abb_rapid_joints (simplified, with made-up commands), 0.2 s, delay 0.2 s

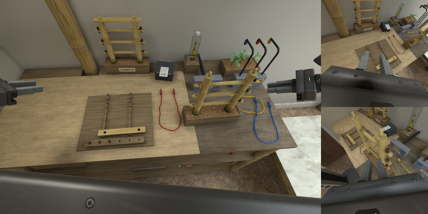R joints 85 72 -102 92 -33 38 -128, 538 -388 333, 28 76 -58, 94 -34 0, 16. L joints 91 105 -97 130 -33 0 -95, 424 454 396, 69 -38 -62, -48 -88 0, 31. Torso joints 913. Base. Head 5 57. Camera 120 6 795, 54 4 -84, 8 -100 0
T_ROB_R: MoveAbsJ [85.2,72.2,-101.8,91.5,-33.4,37.7,-127.6], v10, fine, tool0;
T_ROB_R: g_MoveTo 16.4;
T_ROB_L: MoveAbsJ [90.5,104.6,-96.9,130.2,-33.4,-0.1,-95.0], v10, fine, tool0;
T_ROB_L: g_MoveTo 30.6;
Set_torso [913.1];
Set_base [0.0,0.0,0.0];
Set_head [4.6,57.2];

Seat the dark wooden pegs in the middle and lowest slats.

T_ROB_R: MoveAbsJ [83.5,71.9,-102.1,90.6,-32.1,37.9,-128.4], v60, fine, tool0;
T_ROB_R: g_MoveTo 0.4;
T_ROB_L: MoveAbsJ [90.5,104.5,-96.9,130.2,-33.4,-0.2,-95.0], v10, fine, tool0;
